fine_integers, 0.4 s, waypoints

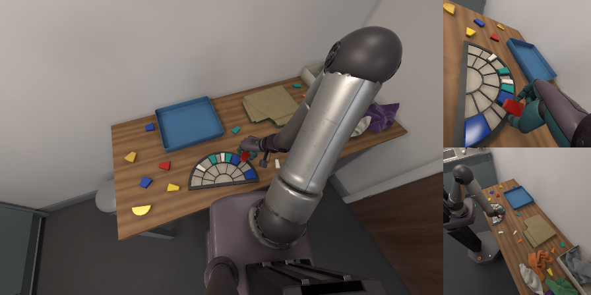R 370 11 73, 0 4 -100, 59 81 4, 18, tips 15 24 124, 15 70 125, 6 45 63, -10 43 56, -22 42 51. Base. Camera 8 149 804, 49 -4 -87, -7 -100 0
37039,1085,7253,-9632,-29752,-660,1838,1494,2400,12411,1514,6980,12519,638,4496,6259,-987,4269,5580,-2179,4208,5072,0,0,0

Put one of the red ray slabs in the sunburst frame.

33585,7972,4644,-8175,-30075,-1006,336,1597,3804,12100,1685,5608,12206,642,4458,6287,-1000,4294,5570,-2123,4161,5106,-1,-1,0
